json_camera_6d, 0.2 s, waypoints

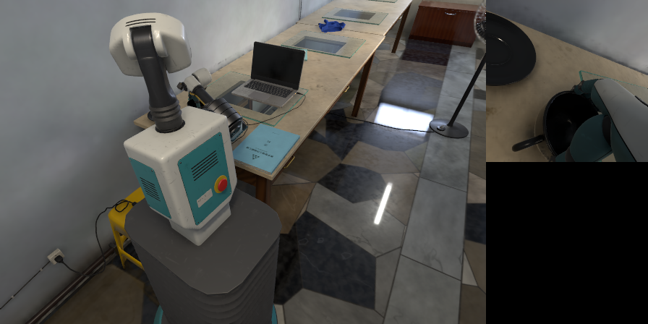R -243 -288 1500, 1 76 65, -46 -57 68, 96, tips 15 -7 124, 21 107 122, 4 105 125, -13 104 122, -28 102 104. Base. Camera 1579, -2 -76 -65
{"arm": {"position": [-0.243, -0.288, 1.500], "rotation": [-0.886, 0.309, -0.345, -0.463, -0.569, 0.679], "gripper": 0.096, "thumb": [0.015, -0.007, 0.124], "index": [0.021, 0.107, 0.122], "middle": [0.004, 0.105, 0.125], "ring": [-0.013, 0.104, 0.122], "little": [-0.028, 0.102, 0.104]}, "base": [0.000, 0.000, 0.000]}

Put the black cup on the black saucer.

{"arm": {"position": [-0.244, -0.316, 1.477], "rotation": [-0.886, 0.310, -0.345, -0.463, -0.571, 0.678], "gripper": 0.084, "thumb": [0.014, 0.025, 0.127], "index": [0.020, 0.091, 0.126], "middle": [0.004, 0.090, 0.126], "ring": [-0.012, 0.096, 0.123], "little": [-0.028, 0.102, 0.104]}, "base": [0.001, 0.000, 0.000]}
